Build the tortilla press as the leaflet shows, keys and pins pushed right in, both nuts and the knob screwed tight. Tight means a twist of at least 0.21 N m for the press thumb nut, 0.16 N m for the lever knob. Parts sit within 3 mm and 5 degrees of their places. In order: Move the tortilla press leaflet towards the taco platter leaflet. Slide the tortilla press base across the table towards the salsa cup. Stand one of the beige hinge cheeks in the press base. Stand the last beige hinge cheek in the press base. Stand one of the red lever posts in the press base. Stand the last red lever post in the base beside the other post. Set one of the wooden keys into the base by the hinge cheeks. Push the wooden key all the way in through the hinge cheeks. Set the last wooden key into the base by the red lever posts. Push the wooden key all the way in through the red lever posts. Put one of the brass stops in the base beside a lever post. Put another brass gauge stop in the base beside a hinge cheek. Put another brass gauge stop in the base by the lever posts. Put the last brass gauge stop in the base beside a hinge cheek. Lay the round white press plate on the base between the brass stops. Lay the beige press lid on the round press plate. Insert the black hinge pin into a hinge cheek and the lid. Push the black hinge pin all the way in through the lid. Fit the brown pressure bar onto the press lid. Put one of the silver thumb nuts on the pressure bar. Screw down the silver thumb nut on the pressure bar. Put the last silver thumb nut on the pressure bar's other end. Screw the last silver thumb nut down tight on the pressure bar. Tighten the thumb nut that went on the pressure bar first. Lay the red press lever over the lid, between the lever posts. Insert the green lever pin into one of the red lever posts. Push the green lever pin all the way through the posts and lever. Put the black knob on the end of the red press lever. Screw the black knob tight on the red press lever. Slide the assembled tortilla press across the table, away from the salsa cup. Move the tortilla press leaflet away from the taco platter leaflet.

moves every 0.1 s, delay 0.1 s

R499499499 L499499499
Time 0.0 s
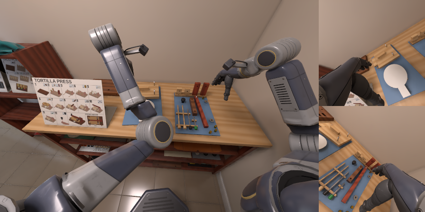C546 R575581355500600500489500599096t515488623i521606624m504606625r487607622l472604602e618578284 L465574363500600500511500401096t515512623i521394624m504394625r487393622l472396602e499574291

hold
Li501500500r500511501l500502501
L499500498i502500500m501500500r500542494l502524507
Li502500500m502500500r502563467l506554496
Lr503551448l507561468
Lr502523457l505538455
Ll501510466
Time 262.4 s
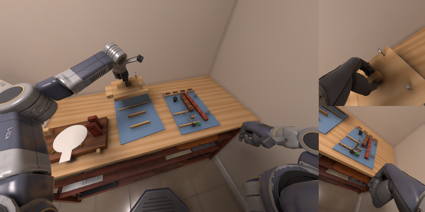C546 R594611307500600499489501599000t521544580i517548624m506544575r490540566l478538559e602620233 L450591383499600501537501407014t516468624i524439625m506439625r490458556l478459551e412553298

L471485461500501499500e465494472
L468493460t501475490r500499500e465501469
L467496461e466502465
L467497461499501500500e469504464
L467498461e471504461
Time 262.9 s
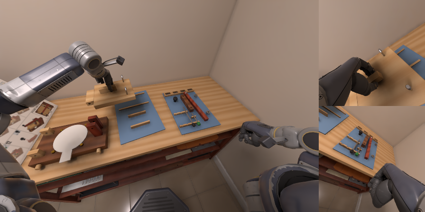C546 R594611307500600499489501599000t521544580i517548624m506544575r490540566l478538559e602620234 L433586360499600501536501407014t516468624i524439625m506439626r490457556l478459551e390552278

L467498461e474507460
L467498461500501499500e477508457
L468497462e480507455
L468497462e484508455
L468497461499501500500e487509453
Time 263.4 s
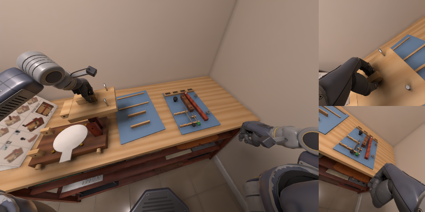C546 R594611307500600499489501599000t521544580i517548624m506544575r490540566l478538559e602620234 L415586339500600501535501406014t516468624i524439625m506439626r490457556l478459551e378556253

L468497461e490510451
L468497462e494510451
L468497462500501500500e498513452
L468498462e502514452
L467503465e505517455
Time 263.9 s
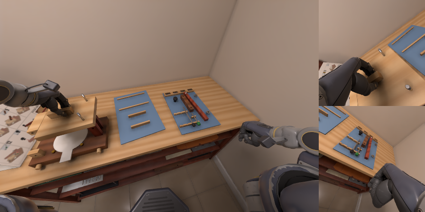C546 R594611307500600499489501599000t521544580i517548624m506544575r490540566l478538559e602620234 L398587318500600501533501406014t516468624i524439625m506439626r490457556l478459551e377564225

L466510470499501500500e508519462
L469521483e507524473
L474531498500501500500e506524488
L484535510e503522501
L491531516e501516508
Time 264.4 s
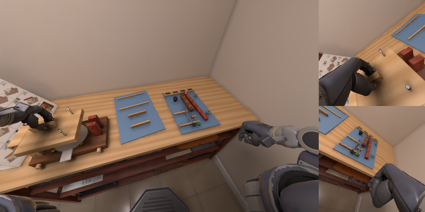C546 R594611307500600499489501599000t521544580i517548624m506544575r490540566l478538559e603620235 L382601312501600500532500405014t516468624i524439625m506439626r490457556l478459551e381576214

L497523515500501501500e500513511
L499513510e500508509
L500505504e499501504
L501499500t501475491i498511496m500515493
hold
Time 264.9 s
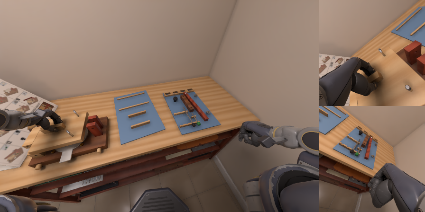C546 R594611307500600499489501599000t521544580i517548624m506544575r490540566l478538559e602620234 L381609317500600500531500405014t516468624i524439625m506439626r490457556l478459551e381580217

hold
hold
hold
L502496499
hold
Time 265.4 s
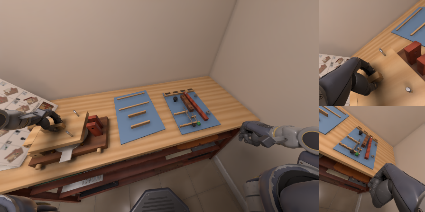C546 R594611307500600499489501599000t521544580i517548624m506544575r490540566l478538559e603620234 L381609317500600500531500405014t515469625i524439625m508439626r490457556l478459551e381580217

L502496499
hold
hold
hold
L503501497506499502500
L506505495510498503500
